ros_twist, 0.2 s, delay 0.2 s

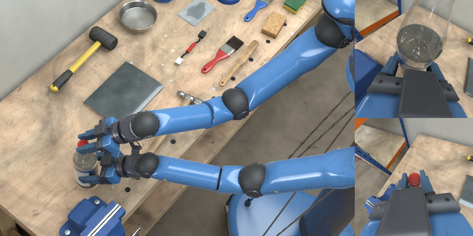R 825 -30 1128, 79 -12 -60, -15 -99 0, 33. L 819 -29 971, 82 -27 -50, -31 -95 1, 71. Camera 765 841 2655, -13 -52 -84, -99 12 8

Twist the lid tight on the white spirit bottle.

right_twist: {linear: {x: -0.004, y: -0.002, z: 0.000}, angular: {x: 0.00, y: 0.01, z: -0.83}}
right_gripper: {position: 0.024}
left_twist: {linear: {x: 0.000, y: 0.000, z: 0.000}, angular: {x: 0.00, y: 0.00, z: 0.00}}
left_gripper: {position: 0.064}
